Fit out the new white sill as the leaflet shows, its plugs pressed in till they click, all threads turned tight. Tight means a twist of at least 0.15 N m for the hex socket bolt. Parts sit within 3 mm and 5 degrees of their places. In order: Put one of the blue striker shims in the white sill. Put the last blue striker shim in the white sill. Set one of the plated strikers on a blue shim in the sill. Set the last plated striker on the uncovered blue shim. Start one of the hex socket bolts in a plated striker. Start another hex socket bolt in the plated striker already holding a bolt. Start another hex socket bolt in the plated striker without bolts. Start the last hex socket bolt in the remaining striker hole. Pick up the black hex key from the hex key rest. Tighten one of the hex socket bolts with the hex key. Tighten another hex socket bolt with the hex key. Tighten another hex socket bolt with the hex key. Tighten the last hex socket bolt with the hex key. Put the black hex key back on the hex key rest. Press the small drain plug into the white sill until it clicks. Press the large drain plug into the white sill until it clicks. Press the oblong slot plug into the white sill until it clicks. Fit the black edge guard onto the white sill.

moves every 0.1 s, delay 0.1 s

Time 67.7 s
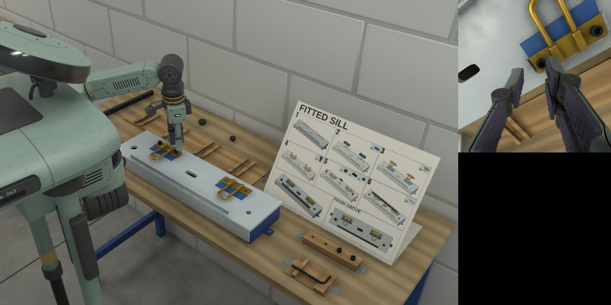C536 R461716562502600501472500596025e373680556

R539497469502479489500
R543499466501477488500
R545498464500476487500
R545498465499476486500
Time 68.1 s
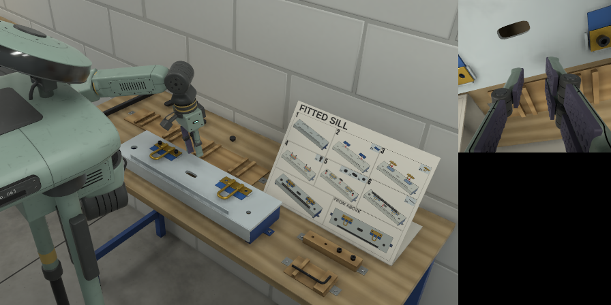C536 R478714548516598506444504583025e379674558

R545498465499476486500e526476504
R545499464497476486500e534484508
R545499464496477487500e546494513
R546499464494477489500e557502516
